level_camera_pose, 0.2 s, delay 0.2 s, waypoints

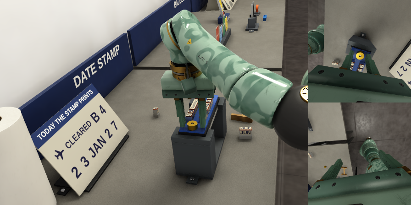R 552 171 1123, 1 100 0, 98 -1 -21, 110. L 35 387 613, 1 100 1, -96 1 27, 36. Base. Camera 535, -7 47 88, 99 14 0
R638543531501600500598499479110 L509597403501600501404501527036 B500500500

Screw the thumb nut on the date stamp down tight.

R638543531501600500598499480110 L509595403501600501402501479036
